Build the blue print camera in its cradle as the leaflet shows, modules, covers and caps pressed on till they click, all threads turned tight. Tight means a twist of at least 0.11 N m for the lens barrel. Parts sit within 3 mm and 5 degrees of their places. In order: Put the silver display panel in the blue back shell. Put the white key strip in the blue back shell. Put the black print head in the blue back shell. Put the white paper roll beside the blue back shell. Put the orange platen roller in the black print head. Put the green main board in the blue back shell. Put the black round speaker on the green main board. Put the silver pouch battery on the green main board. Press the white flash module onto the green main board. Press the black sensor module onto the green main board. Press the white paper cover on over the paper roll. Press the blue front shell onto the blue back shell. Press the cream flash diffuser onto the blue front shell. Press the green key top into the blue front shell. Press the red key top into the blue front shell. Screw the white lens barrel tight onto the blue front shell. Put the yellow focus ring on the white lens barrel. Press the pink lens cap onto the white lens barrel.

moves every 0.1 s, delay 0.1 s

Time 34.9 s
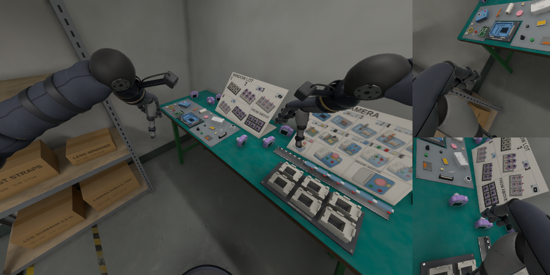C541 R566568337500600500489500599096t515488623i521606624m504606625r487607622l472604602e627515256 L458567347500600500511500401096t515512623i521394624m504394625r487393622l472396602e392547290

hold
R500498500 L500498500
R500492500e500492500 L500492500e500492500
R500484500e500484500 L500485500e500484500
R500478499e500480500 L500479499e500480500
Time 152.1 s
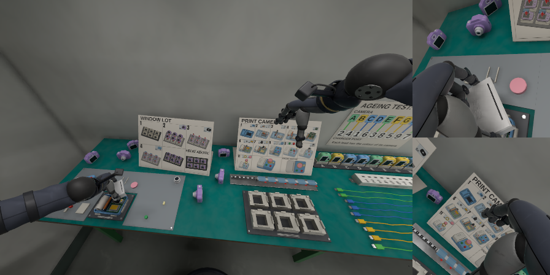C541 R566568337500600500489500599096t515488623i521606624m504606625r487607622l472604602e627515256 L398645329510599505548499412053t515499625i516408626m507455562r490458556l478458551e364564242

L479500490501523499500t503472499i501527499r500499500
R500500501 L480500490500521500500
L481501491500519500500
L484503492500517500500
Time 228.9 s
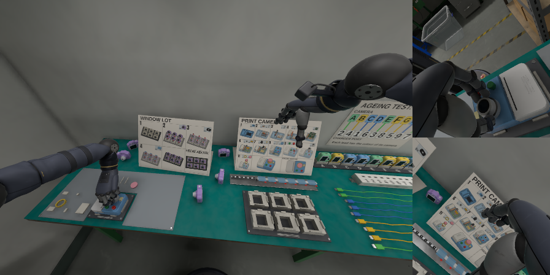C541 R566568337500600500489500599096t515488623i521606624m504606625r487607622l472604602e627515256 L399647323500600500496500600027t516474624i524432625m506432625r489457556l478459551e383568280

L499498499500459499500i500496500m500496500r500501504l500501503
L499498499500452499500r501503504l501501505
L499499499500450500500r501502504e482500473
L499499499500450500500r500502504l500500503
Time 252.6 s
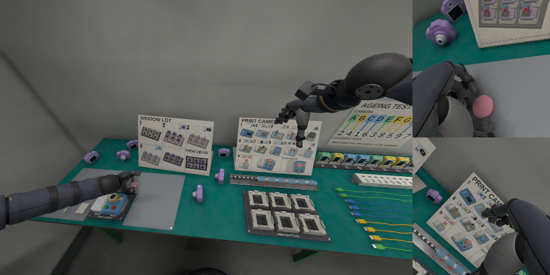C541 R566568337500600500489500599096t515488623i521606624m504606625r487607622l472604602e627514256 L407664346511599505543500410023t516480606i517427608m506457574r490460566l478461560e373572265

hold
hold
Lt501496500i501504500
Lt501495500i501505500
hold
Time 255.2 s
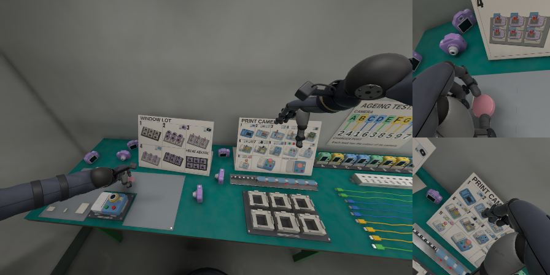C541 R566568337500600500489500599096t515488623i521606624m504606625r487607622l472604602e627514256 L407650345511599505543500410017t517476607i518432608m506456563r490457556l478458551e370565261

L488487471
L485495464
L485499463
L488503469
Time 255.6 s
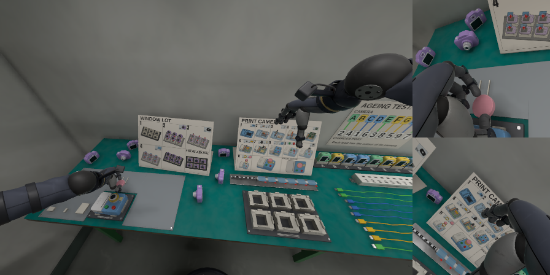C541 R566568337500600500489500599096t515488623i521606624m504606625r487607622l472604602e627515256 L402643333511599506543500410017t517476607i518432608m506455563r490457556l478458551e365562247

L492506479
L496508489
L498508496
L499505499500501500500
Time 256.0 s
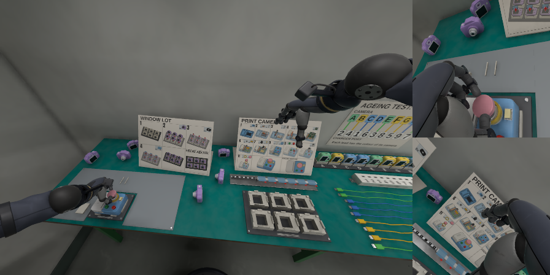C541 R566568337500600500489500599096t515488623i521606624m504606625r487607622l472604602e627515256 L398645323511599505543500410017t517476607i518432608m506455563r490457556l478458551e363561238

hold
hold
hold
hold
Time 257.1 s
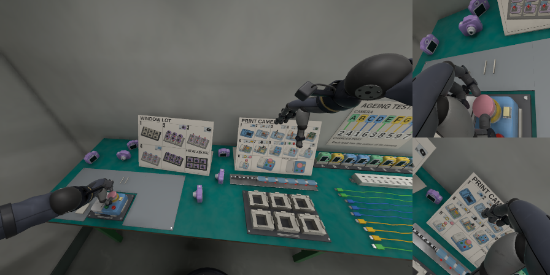C541 R566568337500600500489500599096t515488623i521606624m504606625r487607622l472604602e627515256 L398646323511599505542500409017t517476607i518432608m506455563r490457556l478458551e363561238

L500505499
L499506499
L499506500
L500505500
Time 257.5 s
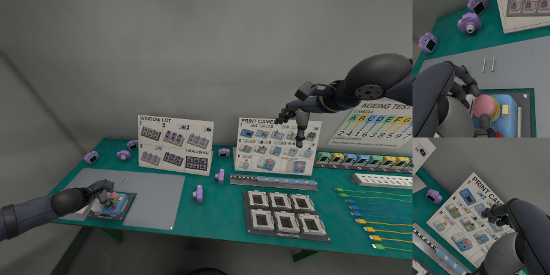C541 R566568337500600500489500599096t515488623i521606624m504606625r487607622l472604602e627515256 L398648323511599505542500409017t518476607i518432608m506455563r490457556l478458551e363562238

L500505500
L500507500
L500508500
L500508500
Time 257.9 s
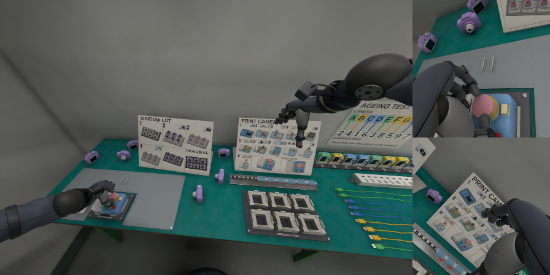C541 R566568337500600500489500599096t515488623i521606624m504606625r487607622l472604602e626515256 L398649323511599506542501409017t517476606i518432608m506455563r490457556l478458551e363563239

hold
hold
L500504500
L500502500t500493498i501508498
L500501500t500498499i500503499
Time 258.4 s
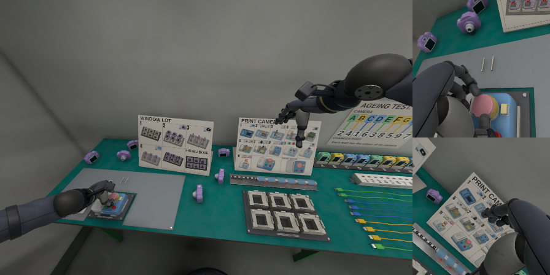C541 R566568337500600500489500599096t515488623i521606624m504606625r487607622l472604602e627515256 L398649323511599506542501409017t517476607i518432607m506455563r490457556l478458551e363563239

L500500500t500501500i500499500
Lt500503500i500498500
Lt500504500i500496500
L499496499m500501503r500501502l500501501
L499492499t499501500i499497500m500500506r501503503l500501504
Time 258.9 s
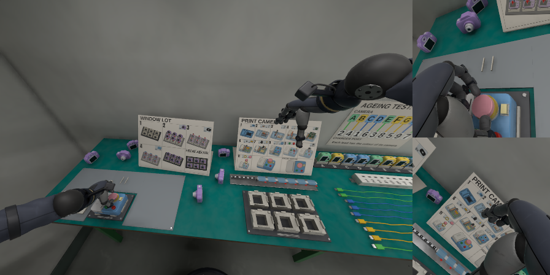C541 R566568337500600500489500599096t515488623i521606624m504606625r487607622l472604602e627515256 L398649323511599505542500409021t517478607i518430607m506455563r490457556l478458551e363562239

L500492500m500502507r500502506l500501503
L500494500t499503500i499495500m500500506r500501504l501501505
L500491500t499504500m500500505r500500503
L500485500m500499504r500500502l500500503
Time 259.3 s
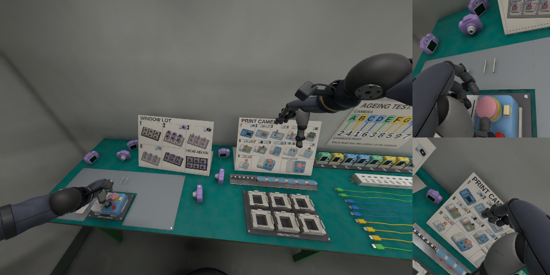C541 R566568337500600500489500599096t515488623i521606624m504606625r487607622l472604602e627515256 L398646323511599505542500409023t516480607i517427607m506457570r490460561l478460555e363562237

L497481499r500500502l500500502
L492479498r500500502l501501502
L485480496r500500502l501501502
L477482494r500500502
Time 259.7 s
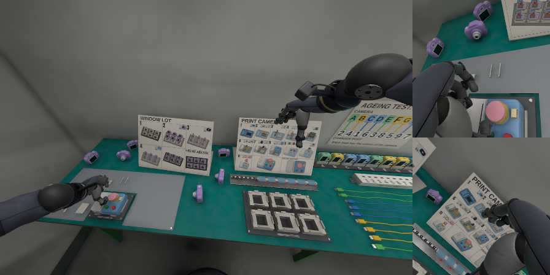C541 R566568337500600500489500599096t515488623i521606624m504606625r487607622l472604602e627515256 L396638322511599505542500409029t516483607i516423607m506456574r490460564l478460558e362560233

L470480493r500500502
L466479492
L469480493
L474483494
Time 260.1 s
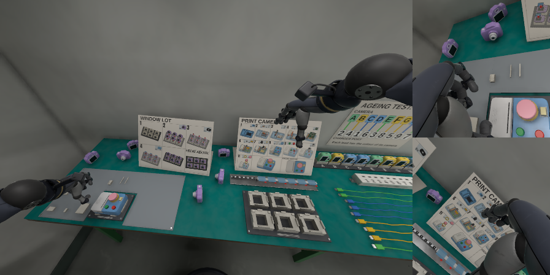C541 R566568337500600500489500599096t515488623i521606624m504606625r487607622l472604602e627515256 L384629319511599505542500409029t516483607i516423607m506456574r490460566l479461560e363557221

L482488496
L489493498
L495497499
hold
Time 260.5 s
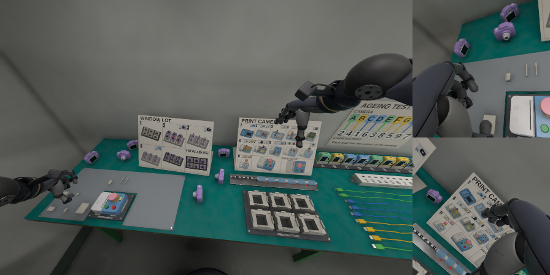C541 R566568337500600500489500599096t515488623i521606624m504606625r487607622l472604602e627515256 L375624317511599505542500409029t516483607i516423607m506456574r490460566l479461560e363556216

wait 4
L500500499
hold
hold
hold
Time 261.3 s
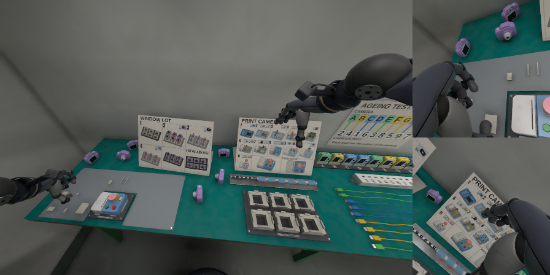C541 R566568337500600500489500599096t515488623i521606624m504606625r487607622l472604602e627515256 L375624317511599505542500409029t516483607i516423607m506456574r490460566l479461560e363556215

hold
hold
hold
hold
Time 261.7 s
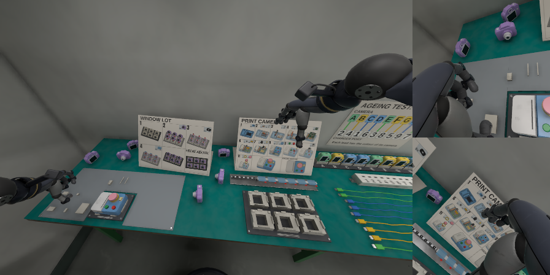C541 R566568337500600500489500599096t515488623i521606624m504606625r487607622l472604602e627515256 L375624317511599505542500409029t516483607i516423607m506456574r490460566l479461560e363556215

hold
hold
hold
hold
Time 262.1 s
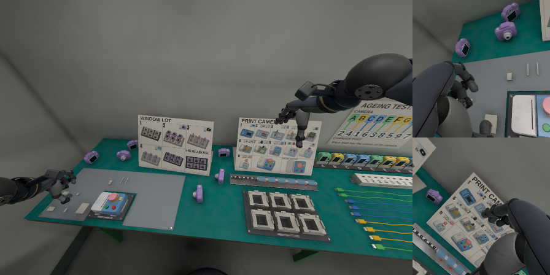C541 R566568337500600500489500599096t515488623i521606624m504606625r487607622l472604602e627515256 L375624317511599505542500409029t516483607i516423607m506456574r490460566l479461560e363556215

done
